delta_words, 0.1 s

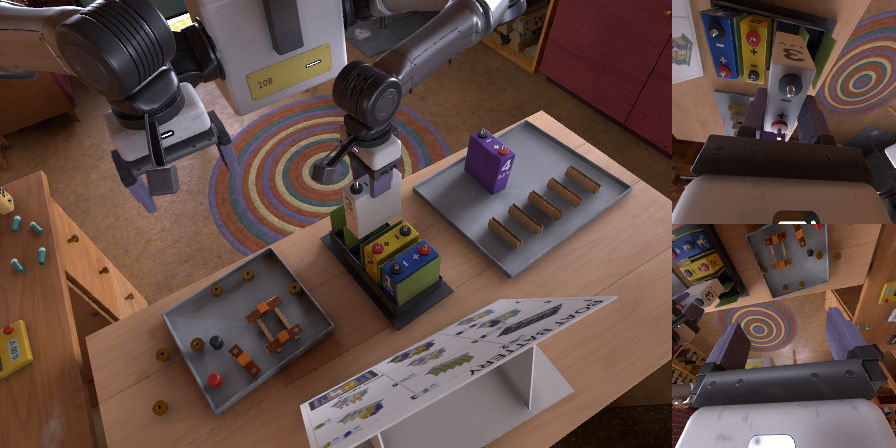R -215 374 371, 0 100 0, -88 0 -48, 94. L 6 560 523, 0 100 0, -56 0 83, 40. Base. Camera 799, -8 79 61, 100 10 0

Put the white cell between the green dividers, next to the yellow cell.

R right 0 L down 4 near 1 close 10 B500500500
